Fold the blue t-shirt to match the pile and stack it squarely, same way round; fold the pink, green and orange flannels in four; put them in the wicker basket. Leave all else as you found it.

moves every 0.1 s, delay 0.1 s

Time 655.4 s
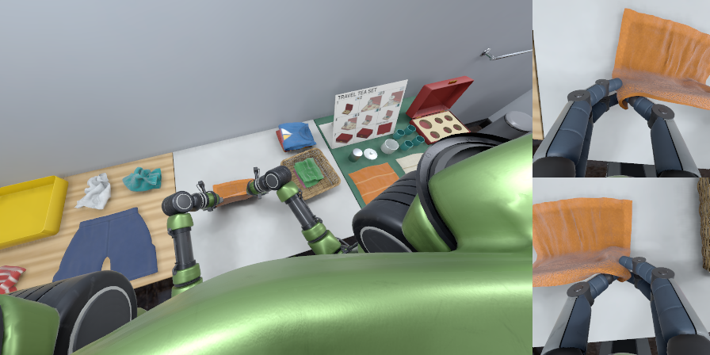C564 R490696325494598520598501521000t500494645i512505646m488507647e558654248 L442696312494598520594499534000t500506646i512493647m488495646e447653213

R497508511495500499500 L495508513495500499500
R497509513494500499500 L495509516494500498500
R497510515493500498500 L495509517493500498500
R497510516493500498500 L494510518493501498500
R497510515493500498500 L494510518493501498500
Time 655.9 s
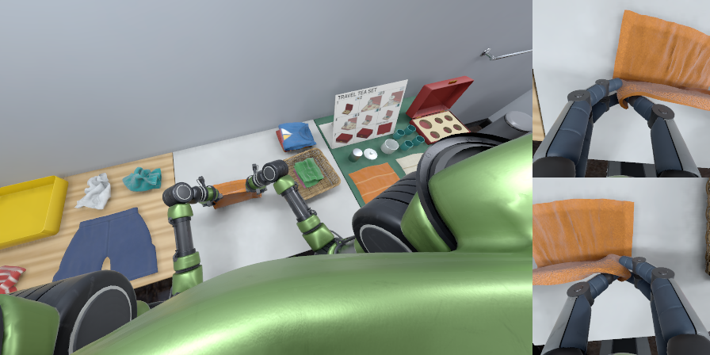C564 R489700330497599511598501521000t500494645i512505646m488507647e552655256 L440700318497599511594499533000t500506646i512493647m488495646e445655223

R496510515493500498500 L494510518493501498500
R497510515493500498500 L495510518493500498500
R497510516493501498500 L495510518493500498500
R497510515493501498500 L494510518493500498500
R497511515492501497500 L494510518493501498500
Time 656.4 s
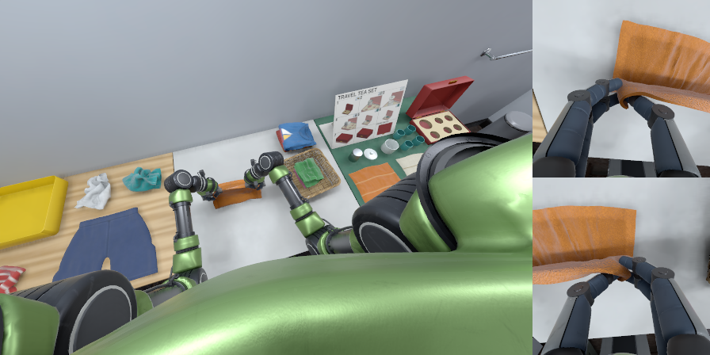C564 R487705337500600501598500521000t500494645i512505646m488507647e546655266 L438705325500600501595500533000t500506646i512493647m488495646e442655237

R497511515491501497500 L494510519492501497500
R497510516490501497500 L495511519492501497500
R497510516490501498500 L495510519492500497500
R498510516491500497500 L495510518492500498500
R498510515491500497500 L494510518492500498500
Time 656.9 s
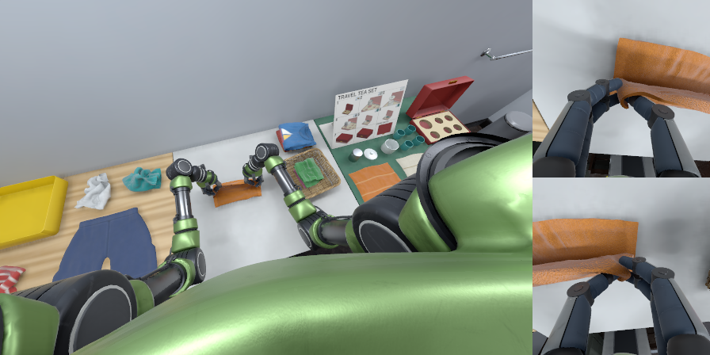C564 R486709343504599487598499520000t500494645i512505646m488507647e540653278 L436709333503599489595500531000t500506646i512493647m488495646e438653251

R498510515491501497500 L494510518492500498500
R498509514492501498500 L495509517493500498500
R499508511493501498500 L496507514494500498500
R500505508495501499500 L497505510496501499500
R500503504497500499500 L498503505
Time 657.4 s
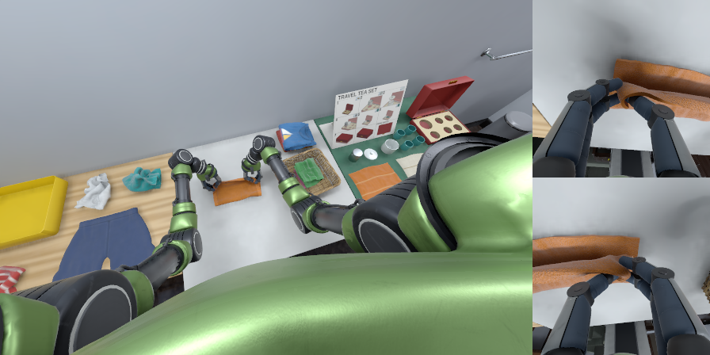C564 R485713348507597476598498520000t500494645i512505646m488507647e536649289 L434713340506597478595501531000t500506646i512493647m488495646e435648264

L499501502499500500500
R501500500
hold
hold
R502497496501501501500 L500497496502500500500
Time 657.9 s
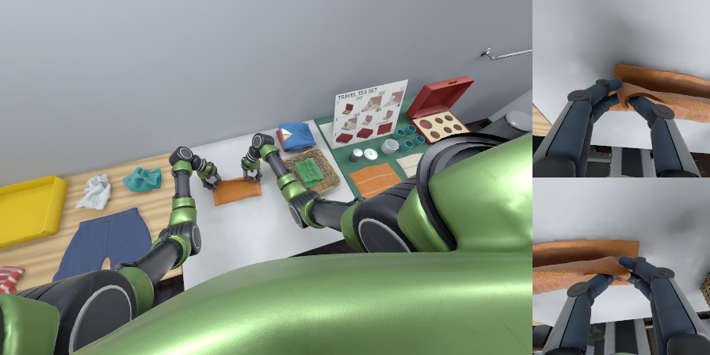C564 R485714350508596474598497520000t500494645i512505646m488507647e535648290 L434714341507597476595501531000t500506646i512493647m488495646e435648266

R503493492503501501500 L502494493503501501500
R505488486506502502500 L503491488505502501500
R506484481508502502500 L505488484507502502500
R507483477510503502500 L506486481509503502500
R507482474511503502500 L507485479509503502500
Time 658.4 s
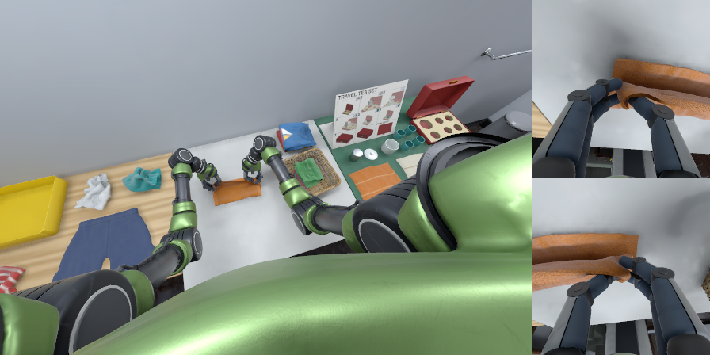C564 R486710345506598480598498518000t500494645i512505646m488507647e539652281 L435711338505598482596500529000t500506646i512493647m488495646e437651257

R508483473511503503500 L507485478509503502500
R508484472511502503500 L507485477509503502500
R508486472511502503500 L507486476509503503500
R507487471511502503500 L506486475509503503500
R507488470510503503500 L506487474509502503500
